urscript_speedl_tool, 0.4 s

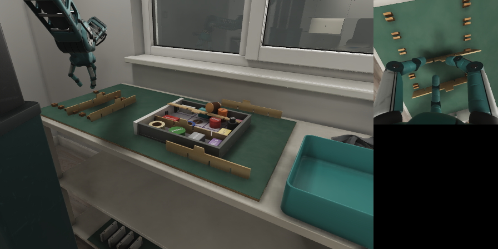R -432 288 1012, -5 98 21, 95 -1 30, 48, tips 0 -32 152, 28 16 152, -28 16 153. Base. Camera 407, 0 43 90, 100 -1 0

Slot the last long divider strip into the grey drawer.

speedl(in_tool([-0.013, 0.004, 0.025, -0.39, -0.02, -0.31]), a=5)
rq_move(201)
set_thumb([0.000, 0.026, 0.000])
set_index([-0.020, -0.012, 0.000])
set_middle([0.022, -0.011, 0.000])
set_base([0.000, 0.000, 0.000])
